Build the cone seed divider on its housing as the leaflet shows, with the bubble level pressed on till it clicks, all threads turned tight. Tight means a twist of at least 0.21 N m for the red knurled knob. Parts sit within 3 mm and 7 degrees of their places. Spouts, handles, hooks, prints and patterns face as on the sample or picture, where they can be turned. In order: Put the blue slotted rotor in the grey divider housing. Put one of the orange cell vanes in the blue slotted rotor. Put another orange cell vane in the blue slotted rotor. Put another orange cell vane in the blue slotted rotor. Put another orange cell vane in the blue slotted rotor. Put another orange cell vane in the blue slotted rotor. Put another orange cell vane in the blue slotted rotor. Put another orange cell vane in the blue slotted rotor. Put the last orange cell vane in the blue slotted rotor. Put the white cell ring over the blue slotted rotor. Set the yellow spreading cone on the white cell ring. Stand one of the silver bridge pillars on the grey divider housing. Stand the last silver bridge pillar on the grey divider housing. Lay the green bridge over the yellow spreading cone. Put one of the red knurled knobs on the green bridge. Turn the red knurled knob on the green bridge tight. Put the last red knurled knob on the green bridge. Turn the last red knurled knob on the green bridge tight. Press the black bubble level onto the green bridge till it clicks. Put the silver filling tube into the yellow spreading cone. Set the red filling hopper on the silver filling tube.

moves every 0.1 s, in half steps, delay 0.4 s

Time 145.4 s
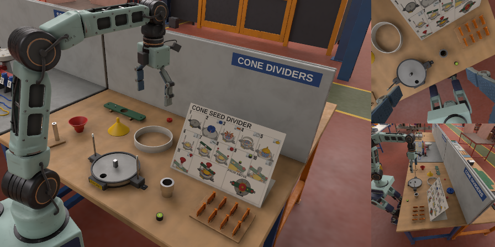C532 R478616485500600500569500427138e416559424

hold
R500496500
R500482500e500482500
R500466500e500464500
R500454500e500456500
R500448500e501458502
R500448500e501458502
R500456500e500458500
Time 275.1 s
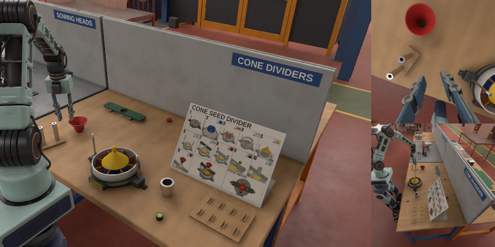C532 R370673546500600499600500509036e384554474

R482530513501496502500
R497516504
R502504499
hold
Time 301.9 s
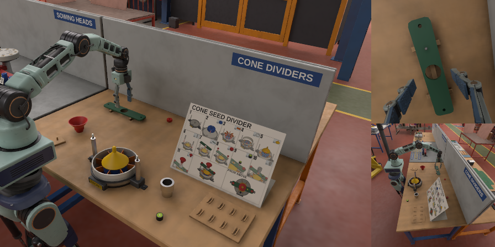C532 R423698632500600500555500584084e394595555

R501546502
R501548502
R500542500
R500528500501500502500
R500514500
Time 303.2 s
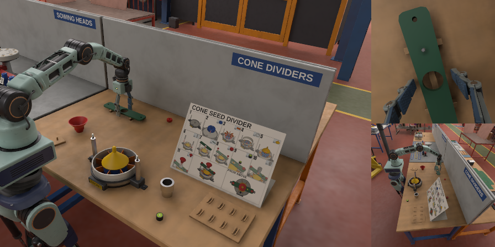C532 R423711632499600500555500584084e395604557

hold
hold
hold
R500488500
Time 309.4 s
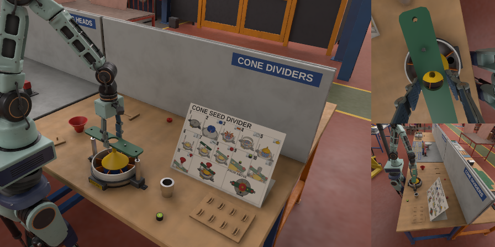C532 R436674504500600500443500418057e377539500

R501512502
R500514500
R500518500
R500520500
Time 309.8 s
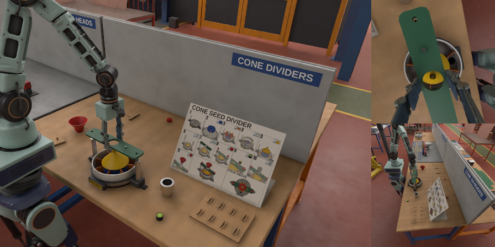C532 R436678504500600500444500417057e379540503

R500518500
R500512500
R500506500
hold
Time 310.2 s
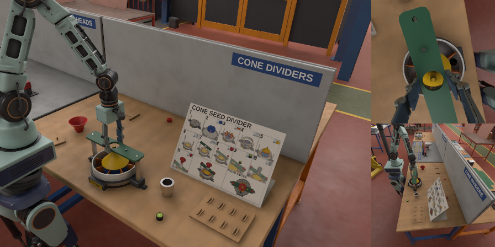C532 R436682505501600500444500417057e382542506

hold
R500502500500500500521
hold
hold
hold
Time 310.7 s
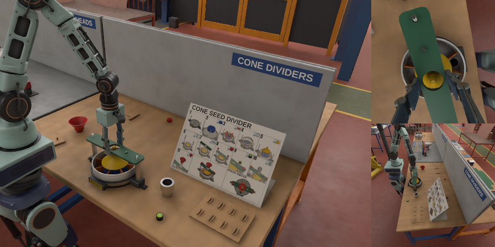C532 R436684505501600500444500417057e384543507

hold
hold
hold
hold
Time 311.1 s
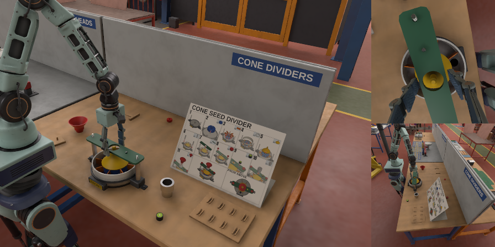C532 R436684505500600500444500417077e384543507

R500486500
R501472502
R505454511500498500500
R512446525500492500478
R528466558501482497500
R540492587502474495500
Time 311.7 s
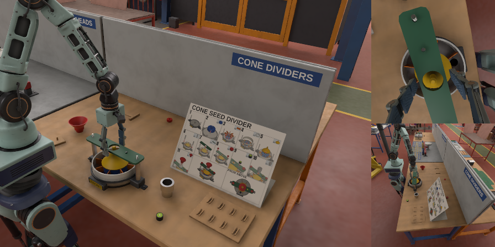C532 R436683504500600500444500417078e383542506

R547512602502470495500
R548518604502470495500
R549520601504470494500
R549522603503470492500e527538556
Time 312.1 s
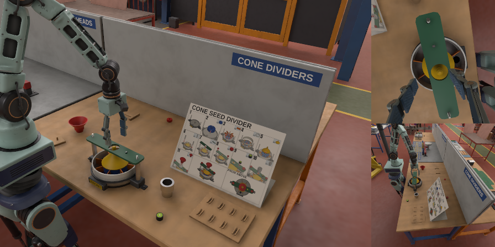C532 R440673513502600501452502412066e379541506

R549522601503470492500e524540555
R548522604503468492500
R549520601503468492500
R549520601503470492500
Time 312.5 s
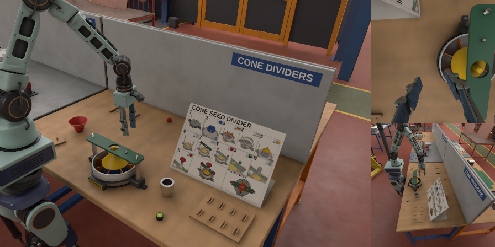C532 R451677535505600503473504404056e385549519

R549522601503470492500
R549522603502470490500
R549522601502470490500
R549520601502470490500
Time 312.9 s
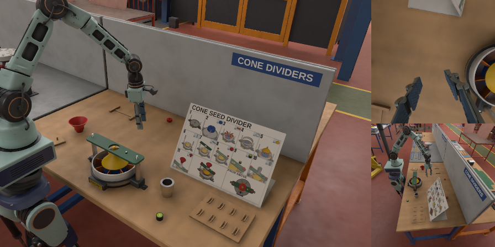C532 R460681555509599505493505400056e390556527

R551520602502470490500
R550520598500470491500
R549522601499470489500
R548526599499470489500
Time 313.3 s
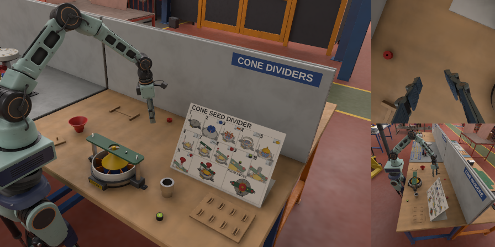C532 R471686579514599508518505402056e398571539

R542536586500474491500
R536544569501480493500
R523544542502488495500
R510534517503494496500
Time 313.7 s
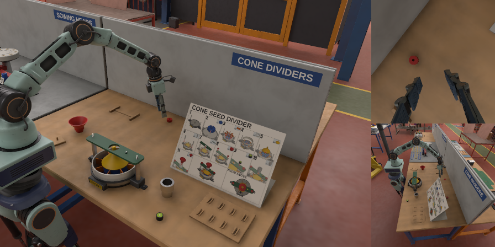C532 R481691601518598510540502408056e406590546

R504516505
hold
hold
hold
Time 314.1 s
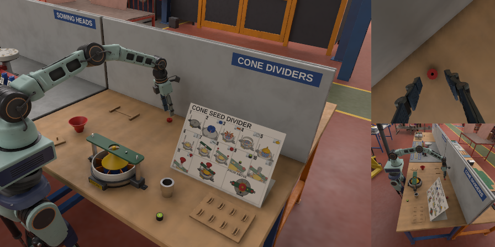C532 R487700614520597512551500414056e411606548

R501510502
R501524502
R501540502
R501546502
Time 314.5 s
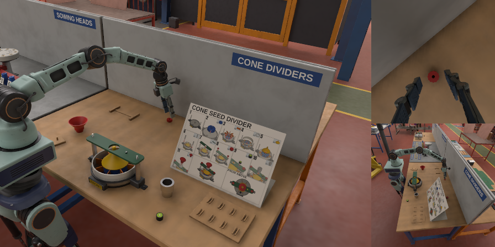C532 R488701614521597513552500415056e411606548

R500538500
R500522500
R500508500
hold
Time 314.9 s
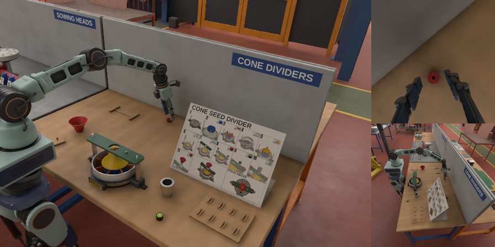C532 R488705614521597513552500415056e412610549

hold
R500500500500500500464
hold
hold
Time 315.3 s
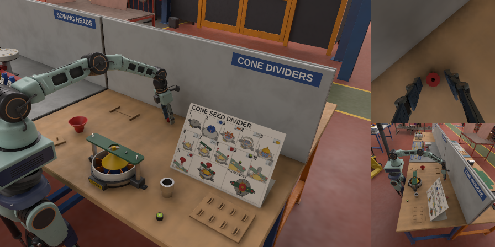C532 R488711614521597513552500414056e413614549

hold
hold
hold
hold
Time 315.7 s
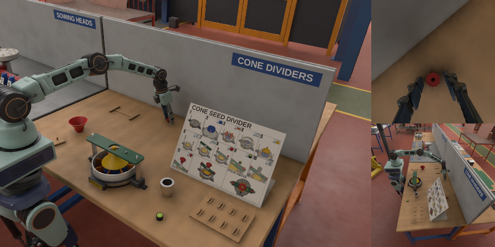C532 R488711614521597513552500414043e413614549

hold
R500486500
R498472496500498500500
R496454478500492500500
R491444453498484501500
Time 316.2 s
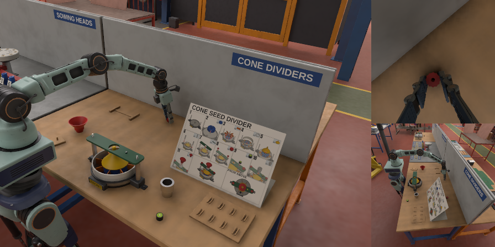C532 R488711614521597513552500414030e413614549

R484446426495476503500e485396474
R480456408495470503500
R476464400495466504500
R476468399495466504500
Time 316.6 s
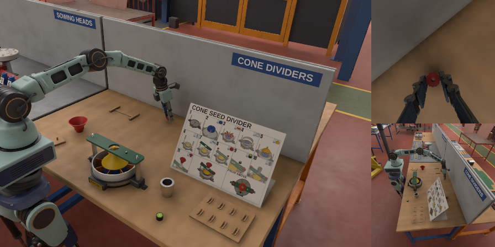C532 R487706612521597513554500416030e412607548

R476470396495466504500
R477470398495466504500
R479470397495466504500
R478470399495466504500
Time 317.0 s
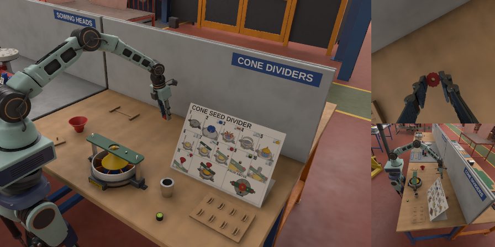C532 R483696594517597515571499429030e410584540

R477470398497464504500
R478470399499464503500
R479468397499466503500
R478468399499466503500
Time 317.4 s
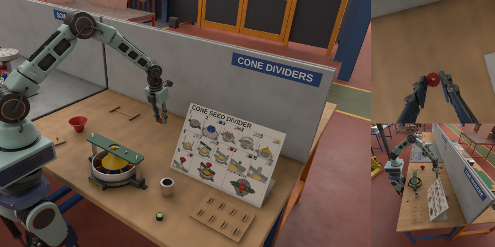C532 R479689572511598517586499449030e411568524

R477470398499466503500
R477470398499466503500
R477470398501464502500
R479470401501464502500
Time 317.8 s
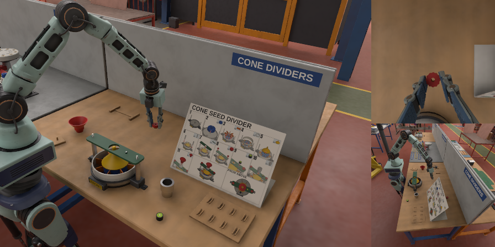C532 R473681548505598518597499477030e409554503

R480468399501466502500e477478451
R478468399504466503500e475480457
R477470402504466503500e476484456
R478474399503466501500
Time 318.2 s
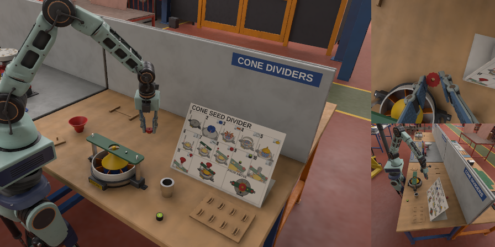C532 R468675526500598520600500503030e405548489

R480490408503468501500
R484508421503472501500
R491522453502484499500
R498526481500494500500
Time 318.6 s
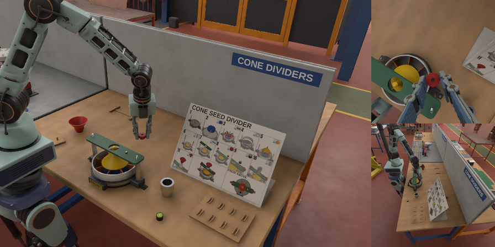C532 R464669506494598521597500525030e401545481

R499520498
R500512500
R500504500
hold
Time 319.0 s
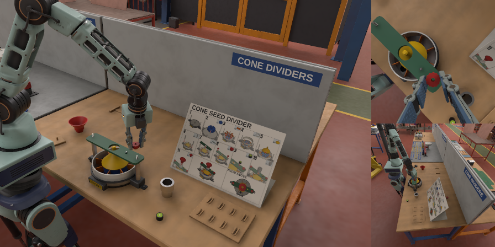C532 R461670490490597523590499543030e401545474

hold
R505502493
R508506485
R509510482
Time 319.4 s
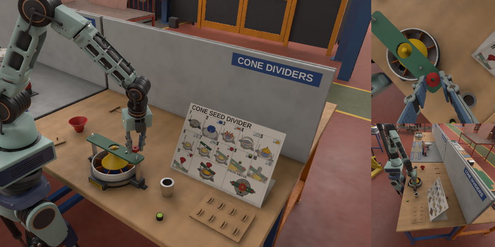C532 R461672490490597522590499543030e402546474

R508510485
R505510491
R501512497
R500514500
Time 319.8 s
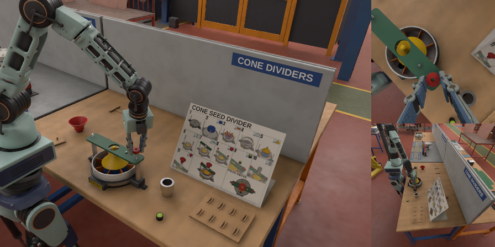C532 R462673488490597522590500543030e403546474

R501512502
R500506500
hold
hold
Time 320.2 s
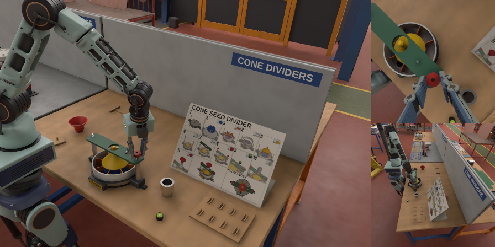C532 R463676486490597522590499543030e406548473

R501502502500500500514
hold
hold
hold
hold
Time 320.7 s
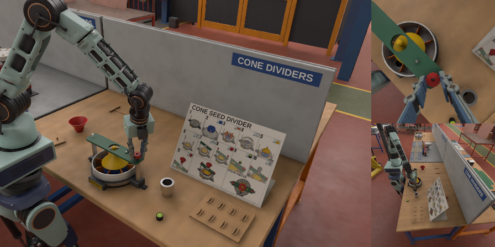C532 R463677486490597522590500543030e406548473

hold
R500498500499500498500
R500496500496500497500
R498498501489498496500
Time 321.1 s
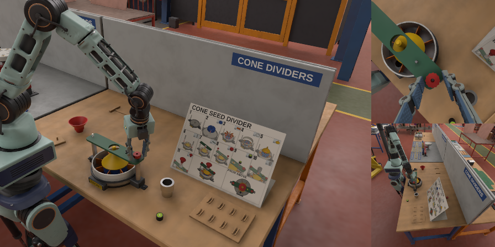C532 R463677486490597522590500543044e407548473

R499502503483498493500
R499504503480500490500
R499502503478500491500
R498502501480500492500
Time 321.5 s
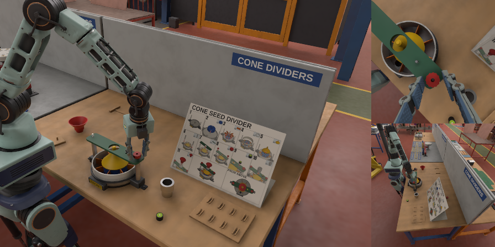C532 R463676486491598520590499543044e406548473

R501502502488500493500
R500500500494492496500
R500500500497478499500
R500500500498462501500
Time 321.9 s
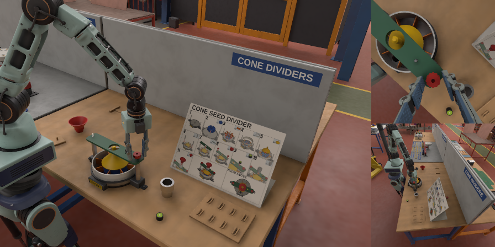C532 R462677487498600505590500544044e402546479

R500500500500444500500
R500500500500440500500
R500500500500452500500
R500500500500470500500
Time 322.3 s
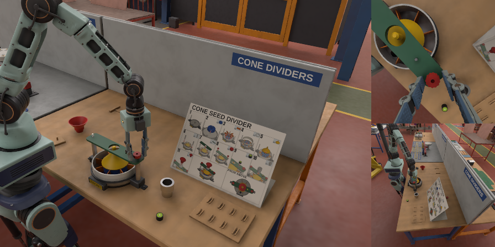C532 R462677487500600501584500554044e401545482

R500500500500486500500
hold
hold
hold
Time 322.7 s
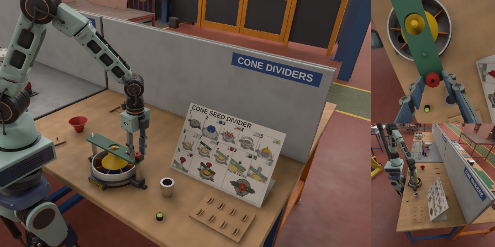C532 R462677487500600500557500582044e401545479

R499500498500502500476
hold
hold
hold
hold
